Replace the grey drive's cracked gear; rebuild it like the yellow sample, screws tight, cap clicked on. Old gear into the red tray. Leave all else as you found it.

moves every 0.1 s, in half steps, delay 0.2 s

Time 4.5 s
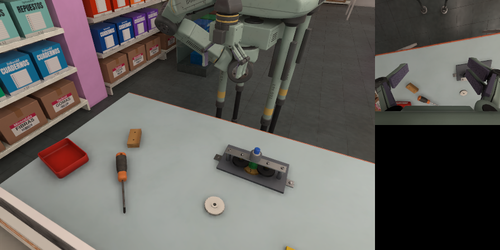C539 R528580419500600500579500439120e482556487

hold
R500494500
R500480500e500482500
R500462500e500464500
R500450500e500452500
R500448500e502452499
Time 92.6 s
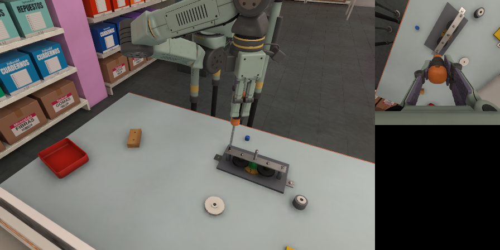C539 R531579366501600500532500405029e463553413

R497502499498378501500e500500500
R497502499500376500500e498500501
R497502499500376500500e498502501
R497502499500374500500e498500504
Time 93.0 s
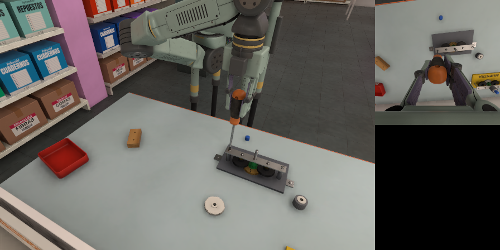C539 R531579366500600501593500464029e463553413

R499502498500378500500
R498502497500388500500e501532480
R499502498500426500500
R499502498499468498500
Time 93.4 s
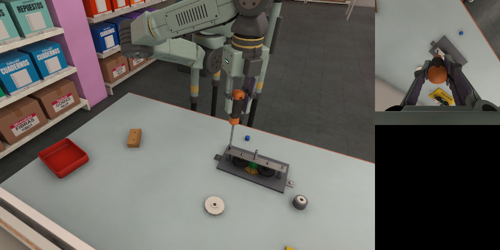C539 R531578366499600500587500549029e463556411

hold
hold
R500496500
R500490500500510500500
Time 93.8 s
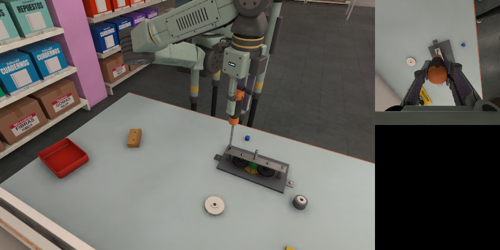C539 R530578366499600501573500568029e463557410

R500490500500550500500
R503494501500594500500
R503498501497618499500
R503500501497624499500e499446539
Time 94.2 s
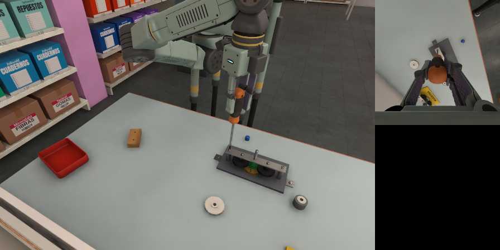C539 R531577366500600501591500541029e463553413

R503500501499622498500
R502498499501626497500e503470519
R502498499501626497500e501496502
R502500499500622500500e501502497
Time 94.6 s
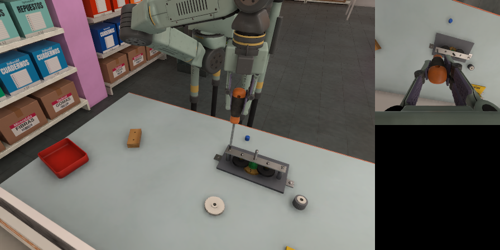C539 R531577366500600500589500454029e464544419

R502500499500620500500e503496501
R501500497500624500500e502500499
R501500497500622500500e500502500
R501500497500624500500e501496502
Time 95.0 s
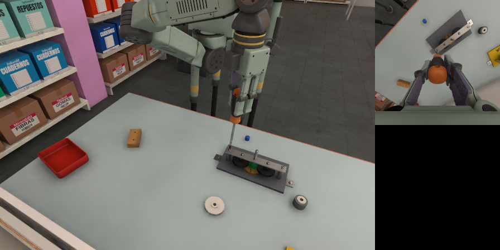C539 R531577366501600500522500402029e464544419

R501500497500624500500e500498500
R499500498499622498500e499504498
R496500498499624498500e499500503
R497498499500622500500e501496502
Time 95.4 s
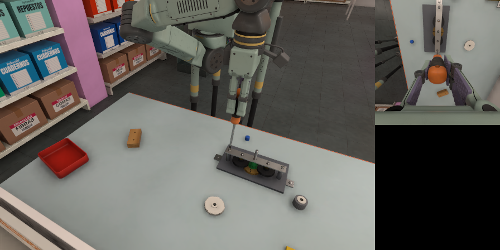C539 R531577365501600499438500421029e464544419

R497498499500622500500e501500497
R497500499500622500500e500500500
R497502499500624500500e499498503
R498500501500622500500e500500500
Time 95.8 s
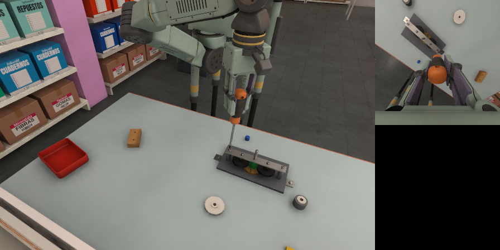C539 R531577365500600499400500497029e464544419

R499500503500626500500e500500500
R498500501500616500500e499500503
R498506501500576500500
R500510500500520500500
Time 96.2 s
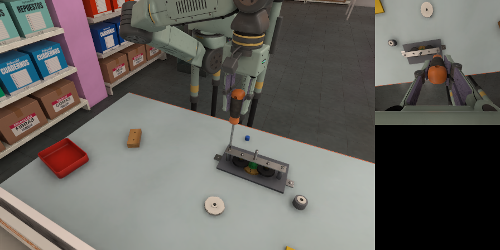C539 R530577365499600499433500574029e464543420

R502510499500456500500
R502504499500406500500
R502502499500380500500
R502502499500378500500
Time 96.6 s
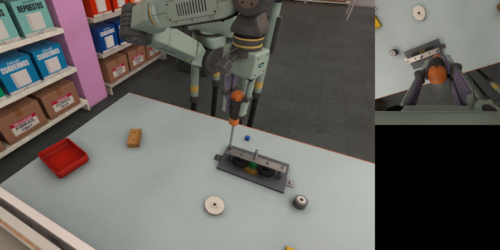C539 R531578365499600499419500559029e463547417

R502502499500374500500e499524484
R502502499500374500500e499514491
R502502499500374500500e499504498
R502502499500376500500e498500501
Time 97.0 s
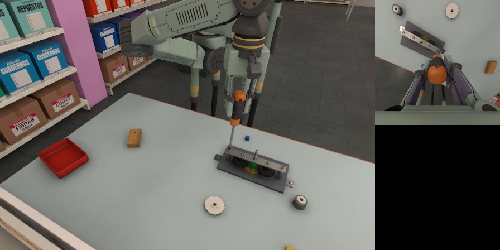C539 R531578365500600499403500476029e463553413

R501502502500376500500e499502498
R501502502500374500500e498500501
R501502502500374500500e499498503
R501502502500376500500e500502500
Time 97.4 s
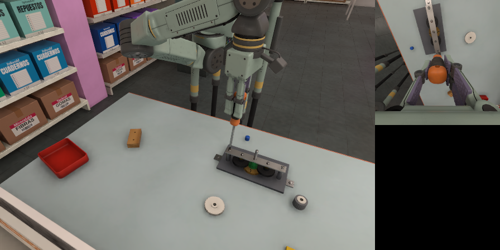C539 R531578365501600500457500410029e463553413

R499502503498376501500e498502501
R498502501500378500500e498502501
R498502501500374500500e498502501
R498502501500376500500e498496504
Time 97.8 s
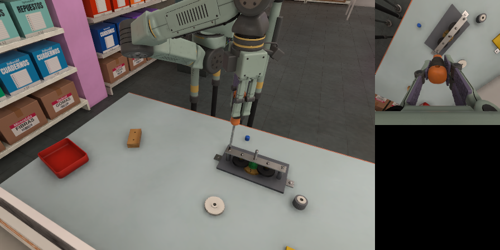C539 R531578366501600500542500409029e463553413

R498502501498378501500e497502499
R497502499498378501500e497504499
R497502499500376500500e499498503
R496502498500376500500e499506498
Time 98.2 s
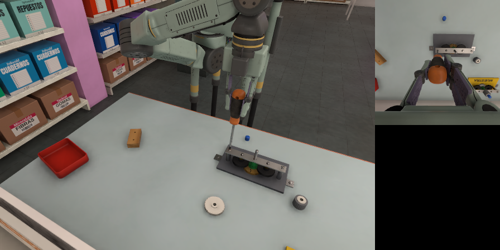C539 R531578366500600500597500475029e463553413

R499502498500376500500e499506498
R499502498500384500500e500510493
R499502498500424500500
R499502498500468500500
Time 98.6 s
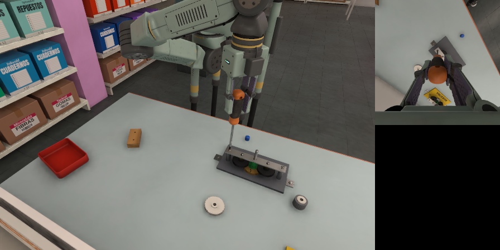C539 R531578366499600500582500557029e463554413

hold
hold
R500496500
R500490500499510498500
R501490502497550499500
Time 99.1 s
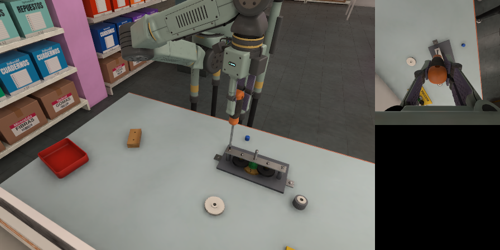C539 R530578366499600501573500568029e463555412

R501494502500594500500
R503498501500618500500e504446536
R502500499500624500500
R503500501499624498500e504470521
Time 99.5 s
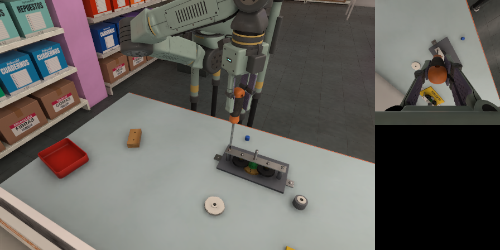C539 R531577366500600500595500530029e463548417

R503498501499624498500e500500500
R503500498499622498500e498508494
R502500496500624500500e502498499
R502500499500624500500e502498499
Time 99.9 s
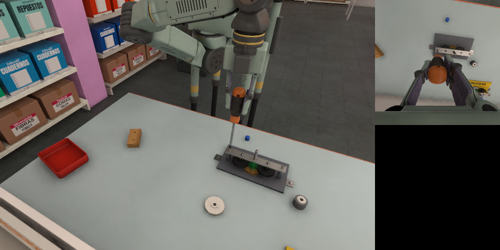C539 R531577366500600500584500445029e463545419

R502500499500624500500e501502497
R501500497499622498500e501498502
R500500496499624498500e501498502
R499498498500624500500e499502498
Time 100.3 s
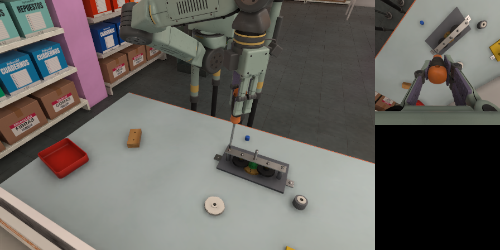C539 R532577366500600500512500401029e464544419

R499500498500622500500e500500500
R499500498500624500500e499498503
R497500499500626500500e500502500
R497498499499624498500e499502498
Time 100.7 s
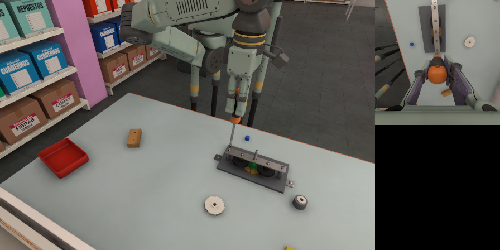C539 R531577365500600499431499428029e464544419

R497500499499624498500e499496503
R497500499500622500500e499498503
R498500501500626500500e502502499
R498500501500624500500e500500500
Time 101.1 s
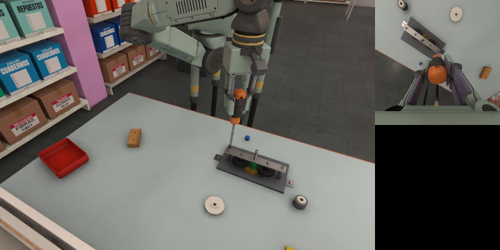C539 R531577365500600499400500508029e464544419

R498500501500616500500e499502498
R498506501500576500500
R500512500500520500500
R500510500500456500500
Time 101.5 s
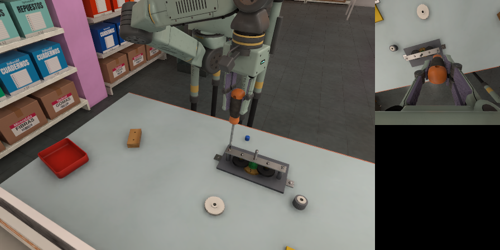C539 R530577365499600499439500579029e464544419

R502504499500406500500
R502502499500382500500
R502502499502376499500
R502502499500374500500e500522486
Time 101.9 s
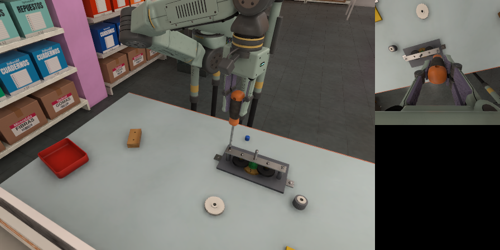C539 R531578365499600499414500551029e463550415

R502502499500374500500e500500500
R503502501500376500500e500500500
R503502501500374500500e500500500
R501502502500376500500e500500500
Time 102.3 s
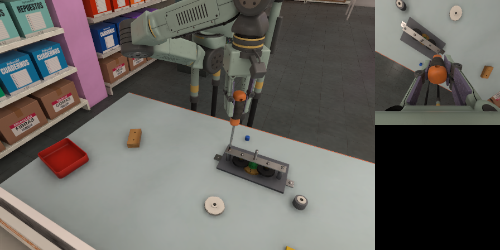C539 R531578365500600499406500466029e463553413

R501502502500376500500e499504498
R501502502500374500500e500500500
R500502500501376502500e500500500
R498502501500374500500e498502501
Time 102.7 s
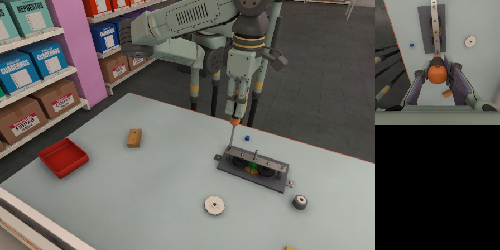C539 R532578365501600499466500406029e463553413

R498502501500376500500e498502501
R498502501498376501500e497504499
R498502501498376501500e498500501
R498502501498376501500e497494507
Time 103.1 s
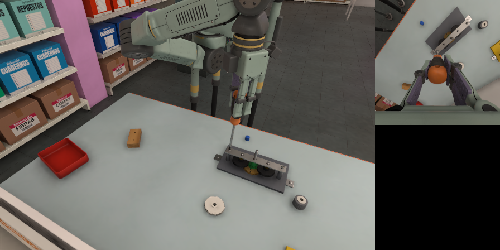C539 R531578366501600500552500415029e463553413

R497502499500378500500e498502501
R497502499500378500500e498502501
R496502498500376500500e498498504
R497502499500374500500e497506499
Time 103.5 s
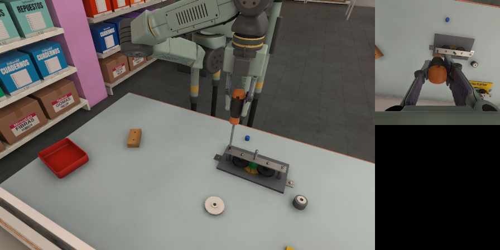C539 R531578366500600501599500485029e463553413

R499502498500384500500
R499502498500426500500
R499502498500472500500
hold
